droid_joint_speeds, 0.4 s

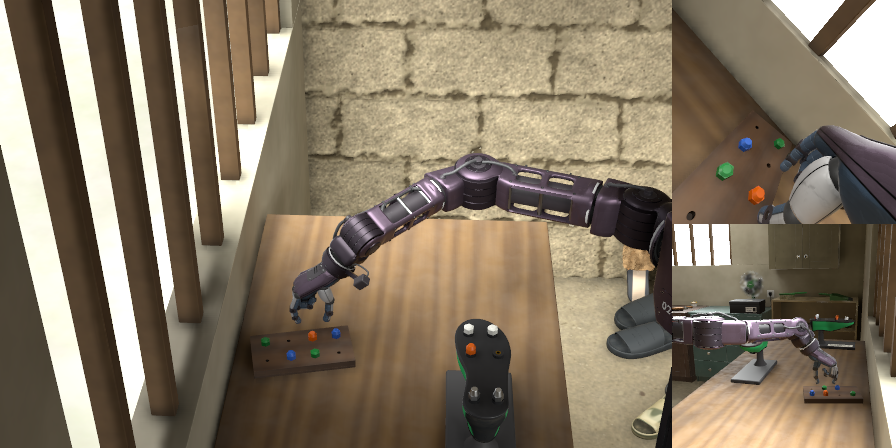R joints 95 61 -99 66 70 -57 43, 597 -465 70, 0 0 -100, 87 -50 0, 25, tips 12 13 105, 13 65 105, 5 36 62, -9 34 55, -18 33 50. Torso joints 545. Base. Camera 1427 904 1451, -44 -68 -59, -83 56 -3

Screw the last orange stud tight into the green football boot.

[-0.19, -0.04, 0.00, -0.07, -0.03, 0.18, 0.03, 0.82, 0.000, 0.020, -0.002, 0.002, -0.020, 0.000, 0.000, 0.000, 0.000, 0.000, 0.000, 0.000, 0.000, 0.000, 0.000, 0.000, 0.000, 0.000, 0.000]
